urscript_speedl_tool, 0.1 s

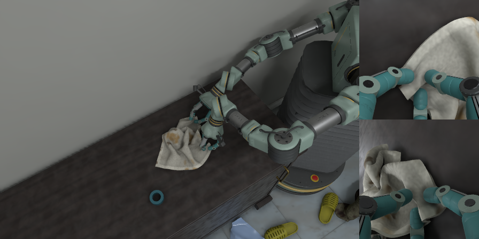R -25 1070 654, -69 56 -47, 46 83 32, 18, tips 0 -18 147, 16 6 146, -16 6 146. L 28 1070 505, -26 93 -27, -63 -38 -68, 17, tips 0 17 147, 15 -7 146, -16 -7 146. Camera 1908, -7 85 52, 100 9 0

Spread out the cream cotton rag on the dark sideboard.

speedl(in_tool([0.001, 0.008, 0.002, 0.00, 0.00, 0.00]), a=5) # right
rq_move(235) # right
set_thumb([0.000, 0.000, 0.000]) # right
set_index([0.000, 0.000, 0.000]) # right
set_middle([0.000, 0.000, 0.000]) # right
speedl(in_tool([0.000, 0.000, 0.000, 0.00, 0.00, 0.00]), a=5) # left
rq_move(236) # left
set_thumb([0.000, -0.013, 0.000]) # left
set_index([-0.018, 0.003, 0.006]) # left
set_middle([0.016, 0.004, 0.006]) # left
